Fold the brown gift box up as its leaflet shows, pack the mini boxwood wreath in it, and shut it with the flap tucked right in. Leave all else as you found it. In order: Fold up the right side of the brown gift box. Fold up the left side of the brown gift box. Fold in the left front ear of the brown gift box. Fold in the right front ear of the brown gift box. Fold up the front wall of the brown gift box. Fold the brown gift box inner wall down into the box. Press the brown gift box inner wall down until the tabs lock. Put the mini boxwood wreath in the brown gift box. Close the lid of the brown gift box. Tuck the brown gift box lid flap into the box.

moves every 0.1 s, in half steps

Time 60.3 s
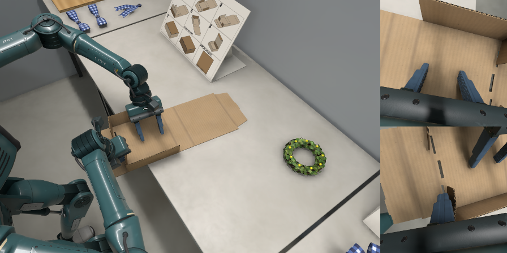C554 R453686357512592536587472541000e478644270 L473691382518590461409500458060e397624433

R528500510496502488500
R528502505498502488500
R525502502498502490500
R524502499497504492500
R522504498497502492500
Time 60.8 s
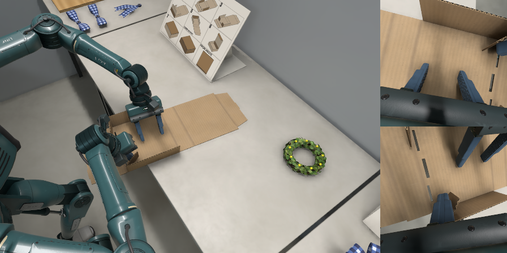C554 R460686359523592533585465540000e478643273 L473691382518590461409500458060e397624433

R519504497498502495500
R512502496
R510502496
hold
R504502500
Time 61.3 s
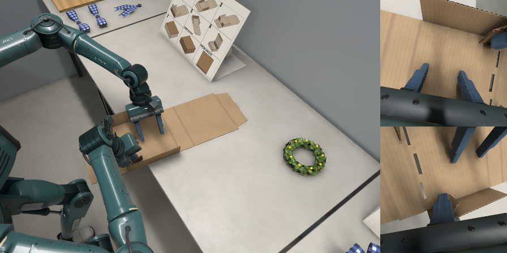C554 R463687358525591532584463539000e478643271 L473691382518590461409500458060e397624433

hold
hold
hold
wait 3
R501502498
hold
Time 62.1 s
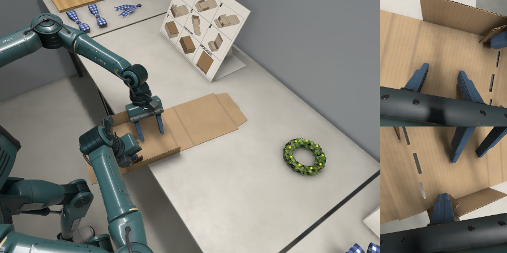C554 R463687357525591532584463539000e478643271 L473691382518590461409500458060e397624433

hold
hold
R494502504
R485500509
R475496509500498506500
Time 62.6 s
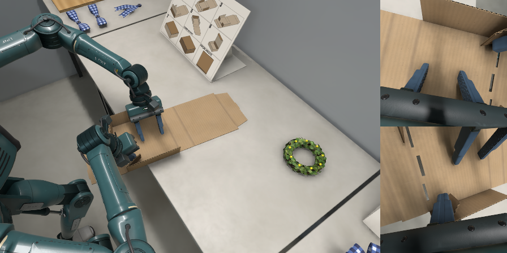C554 R461687358524592532584464540000e478643273 L473691382518590461409500458060e397624433

R467492506501496513500
R464488498501496518500
R465486490500498520500
R473484487502498520500
R481480483503498523500
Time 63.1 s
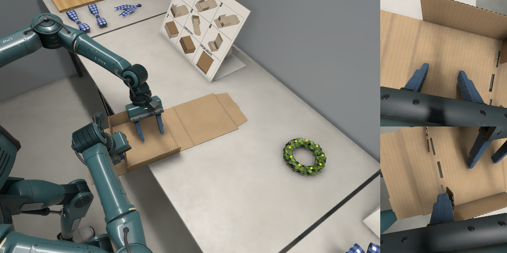C554 R452683356507594534588478542000e478643271 L473691382518590461409500458060e397624433

R487476484505498524500
R493474486506498522500
R497474486506498518500
R502478486505498513500
R506488490504498510500
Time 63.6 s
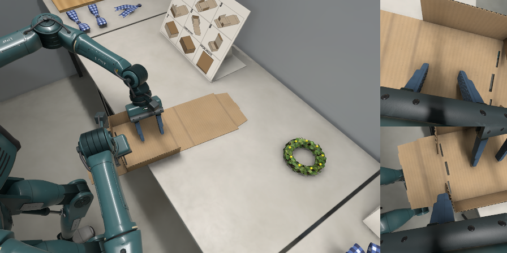C554 R450676352491592539590491542000e477641261 L473691382518590461409500458060e397624433

R513498495504498510500
R522504500503500508500
R525506502502500505500
R516504502
R508502501499500502500
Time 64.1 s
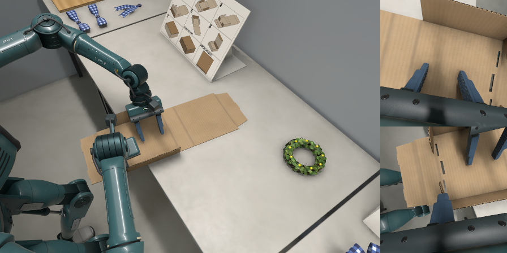C554 R455677352486590541590495543000e476642257 L473691382518590461409500458060e397624433

hold
hold
R498508504
R498512506
R496512509
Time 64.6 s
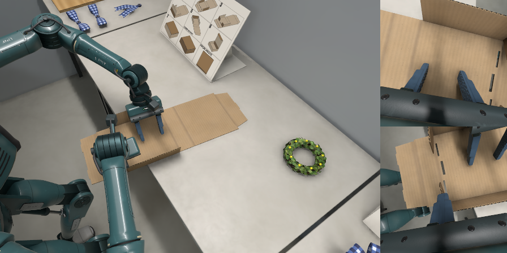C554 R454678353486590541590495543000e476642258 L473691382518590461409500458060e397624433

R497508512
R496510514
R496510514
R498510510
R500510506
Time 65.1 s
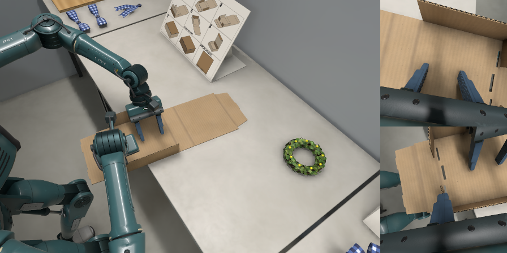C554 R453679356486590541590495543000e477644261 L474691382518590461409500458060e397624433

R498508504e503496503
hold
hold
hold
R501498498
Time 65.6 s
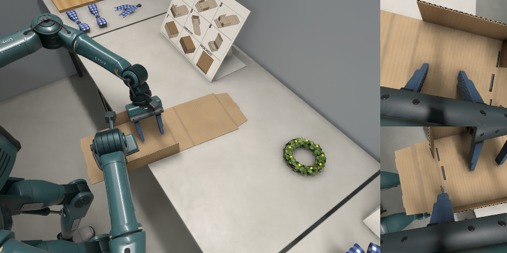C554 R453679356486590541590495543000e477643262 L474691382518590461409500458060e397624433

R502490496
R505482493
R507484488502500501500
R503492477508500501500
R498502469517498501500
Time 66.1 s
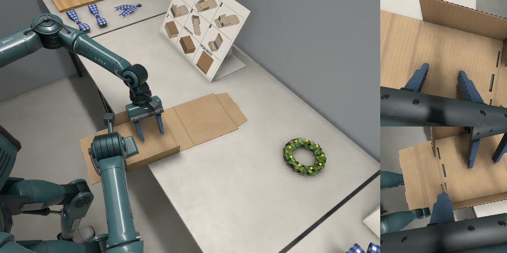C554 R453676353485589543590494542000e476641257 L474691382518590460409500458060e397624433

R493508458526496500500
R491512453535496499500
R492514458536496497500
R493518465534496497500
R495522476532494496500
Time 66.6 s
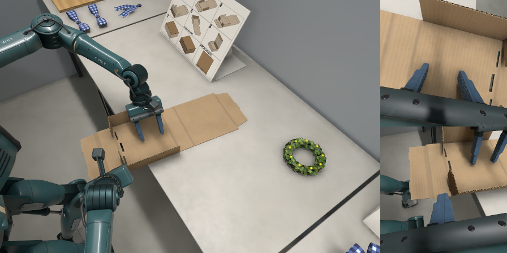C554 R451680341485571569588478542000e463639230 L474691382518590461409500458060e397624433

R497528481528494494500
R495534485528494494500
R496538490528492494500
R497538492526492494500
R500536496525492491500
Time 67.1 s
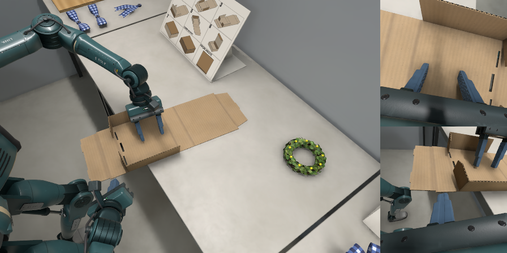C554 R449689338483552584583462540000e454637220 L474691382518590461409500458060e397624433

R500534504524492490500
R496536514524492490500
R493534521524490490500e478570506
R493530527524490490500
R490526530521492491500
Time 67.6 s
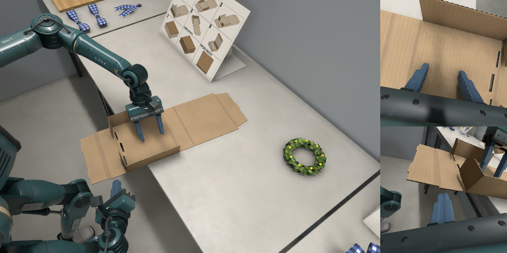C554 R448697343480533592577447536000e449651221 L474691382518590461409500458060e397624433

R486522533514494493500
R484518534509494493500
R481516535509496493500
R483512532507498494500
R487508525
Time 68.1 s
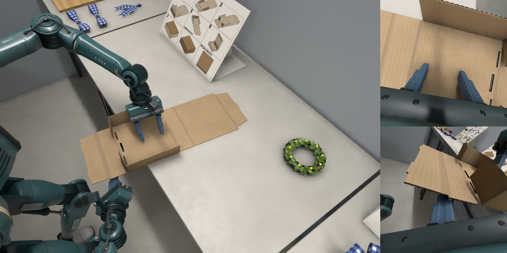C554 R443701351478526594572439534000e446665228 L474691382518590461409500458060e397624433

R493504517501500498500
R497502507
hold
hold
R506492502505496498500
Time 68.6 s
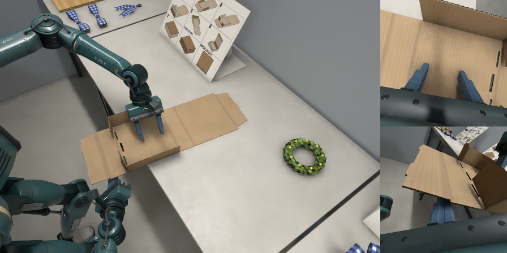C554 R442702353478526594571438534000e447666229 L474691382518590461409500458060e397624433

R507484503510492496500
R502482501516490492500
R499480497521488487500
R497480497522486483500
R498476499523486481500
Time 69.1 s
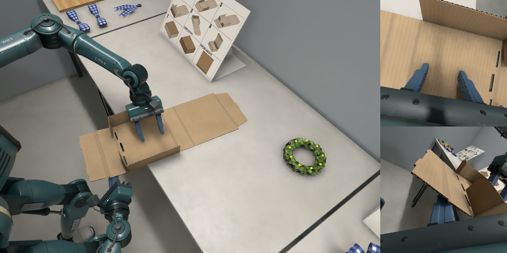C554 R443696352470513594559425529000e440672230 L474691382518590461409500458060e397624433

R499474502522488479500
R499474502521490476500
R502478501520490474500
R504480502518492473500
R506484502514494476500e483522510
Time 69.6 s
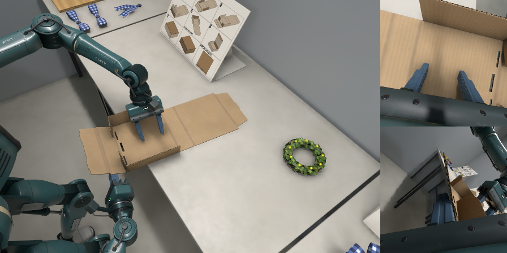C554 R443690352463504593537409519000e436677232 L474691382518590460409499458060e397624433

R507486503512498477500e473528513
R508486506513500475500e474526515
R510488506513500475500e478522517
R512490507512500477500e479524519
R515490506509500478500e477524523
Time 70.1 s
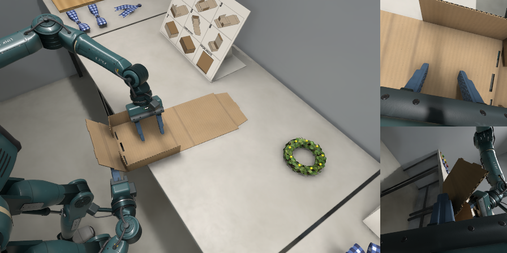C554 R445688353463502593515402508000e429684236 L474691382518590460409499458060e397624432

R517492507508500480500e481522525
R518496508508500480500
R516498509509500484500e485522526
R512496507507502488514e472528532
R508494506505502489511e473524530
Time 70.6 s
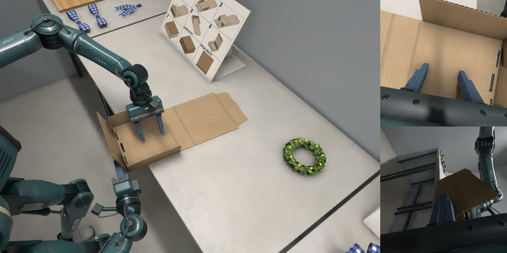C554 R448686355463500593500400500003e423690243 L474691382519590461409500457060e397624433

R508492506504500491525e484516524
R507490505
R507486505500500500526
R506486502497502501500
R504486502497504501522
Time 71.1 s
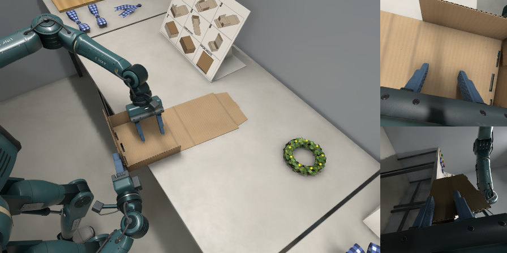C554 R449682355463501593496400499043e423692246 L474691382519590460409500457060e397624433

R502486501500504500500
R501486503500502500518
R501486503499502502500
R502486501498504504516
R502486501498504504500
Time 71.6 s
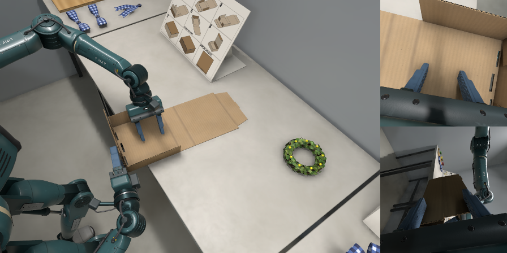C554 R449678355466501594497400500078e423691245 L474691382519590460409500457060e397624433

R502488501
R502492501
hold
hold
hold
R505502504497502507500
